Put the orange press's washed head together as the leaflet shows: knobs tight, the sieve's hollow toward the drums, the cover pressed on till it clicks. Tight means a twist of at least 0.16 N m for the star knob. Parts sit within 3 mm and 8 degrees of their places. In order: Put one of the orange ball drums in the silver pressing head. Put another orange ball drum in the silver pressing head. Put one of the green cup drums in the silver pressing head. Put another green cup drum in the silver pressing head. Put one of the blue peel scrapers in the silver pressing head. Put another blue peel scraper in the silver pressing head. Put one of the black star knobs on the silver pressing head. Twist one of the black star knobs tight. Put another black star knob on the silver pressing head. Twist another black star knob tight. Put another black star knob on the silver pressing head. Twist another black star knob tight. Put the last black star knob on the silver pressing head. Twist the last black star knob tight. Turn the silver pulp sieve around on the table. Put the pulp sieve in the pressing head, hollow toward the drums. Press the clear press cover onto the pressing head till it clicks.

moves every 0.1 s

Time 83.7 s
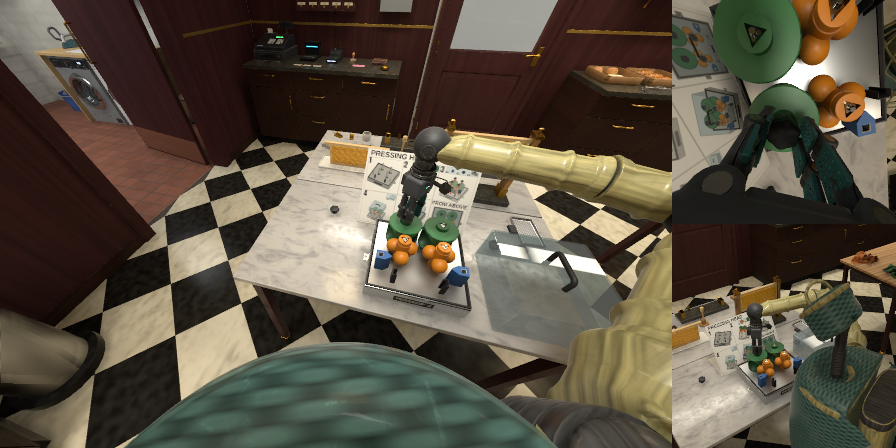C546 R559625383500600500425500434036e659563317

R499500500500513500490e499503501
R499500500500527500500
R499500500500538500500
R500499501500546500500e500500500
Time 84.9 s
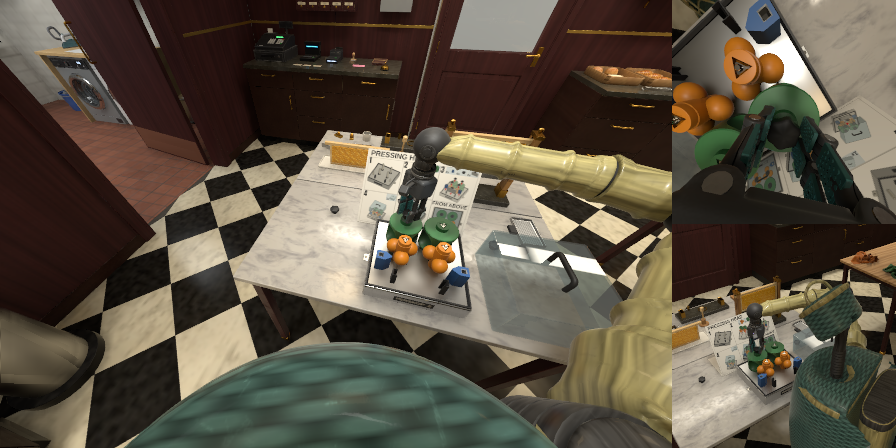C546 R559625383499600500470500595035e659563317

R501499500500551499500
R501499500500551499500e499499501
R501499500500550499500
R501499500500550500500
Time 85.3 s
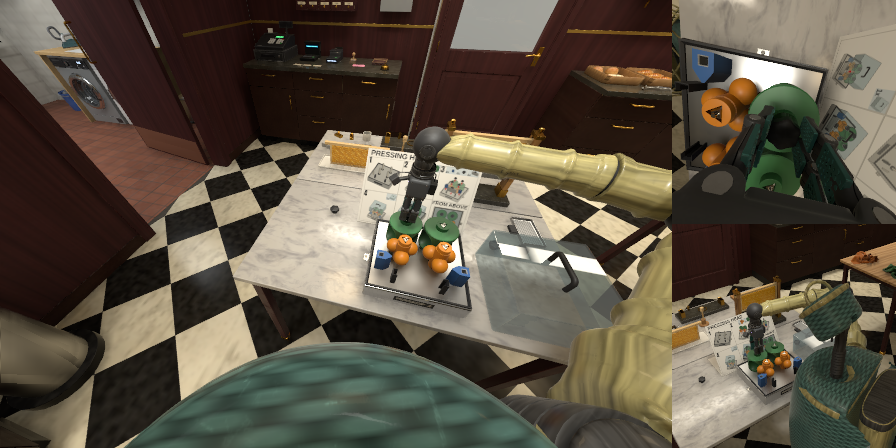C546 R559625383500600500545500590035e659562317

R501499499500551500500e499498500
R501499499500551499500
R500499499500550500500e500500500
R500499499500550500500
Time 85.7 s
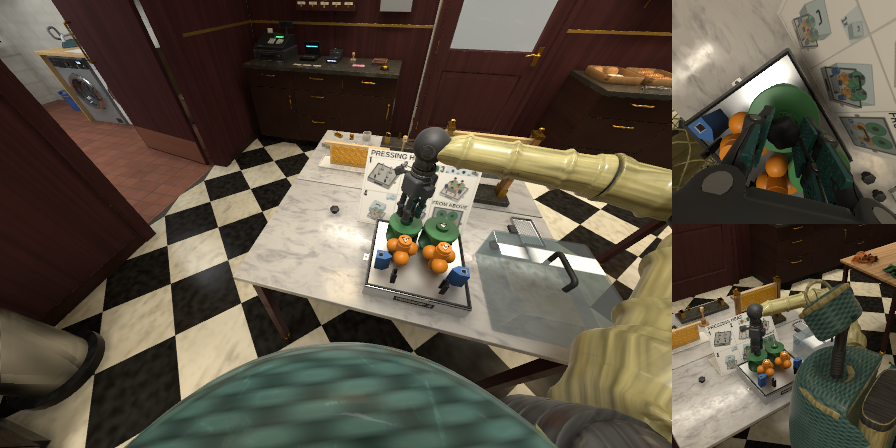C546 R559625383500600501594500533035e659562317

R500499499499550500500
R500499499499550500500e500500500
R500499499500551500500
R500499499500550500500
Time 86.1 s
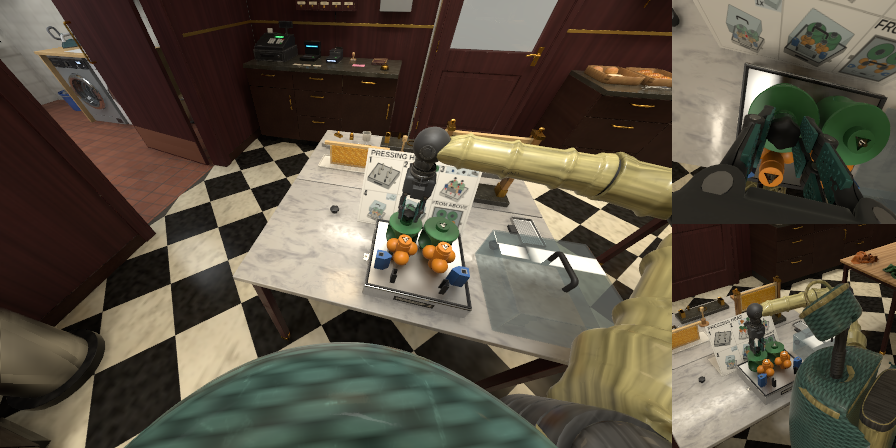C546 R559625383500600501591500458035e658561317

R500499499500550500500e501499499
R500499499500550500500
R499499499500548500500
R499499499500545500500e499500501
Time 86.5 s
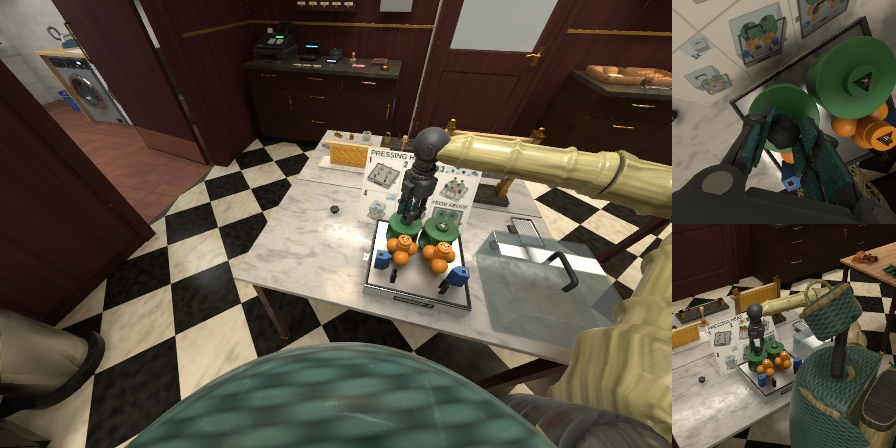C546 R559625383500600500538500407035e658560317

R499498499500531500500
R499498500500512500500
hold
hold
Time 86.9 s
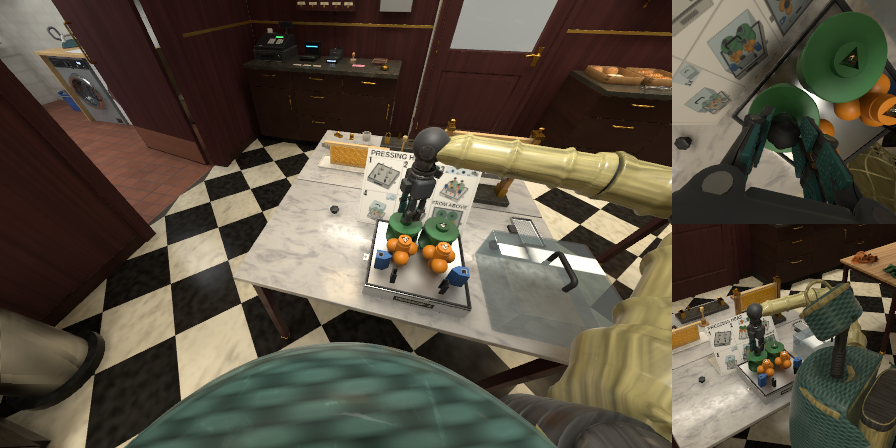C546 R559625383500600500519500402035e658561317

R499498500500500500514
hold
hold
hold
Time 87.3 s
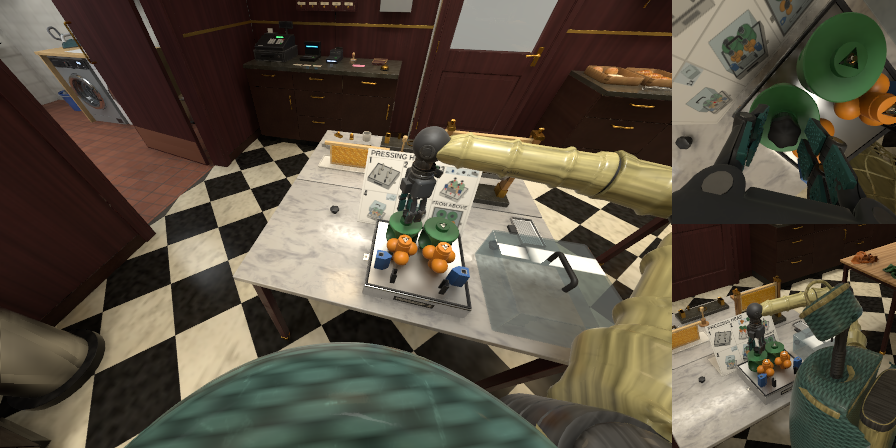C546 R559624383500600500519500402050e658560317

R500501499500494500500
R500501499500477500500
R500501500500461500500
R499500500500453500500e499503501
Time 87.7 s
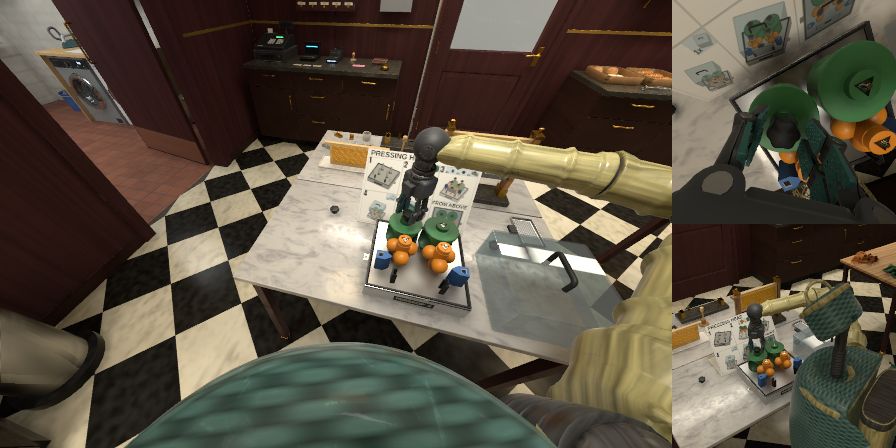C546 R559625383500600500558500418050e658560317

R499500500500451500500
R500500499500451500500
R500499499500450500500e500502500
R499499500500450500500
